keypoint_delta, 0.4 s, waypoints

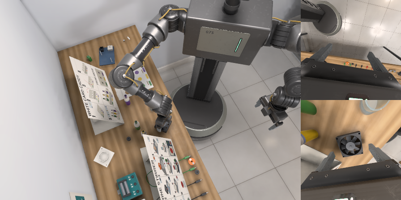R 1 1277 443, 0 100 0, 46 0 89, 105. L 466 1011 368, 0 100 0, 33 0 -95, 110. Base. Camera 1338, -5 91 42, 100 6 0

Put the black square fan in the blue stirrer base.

R497541500 L500500500 B500500500
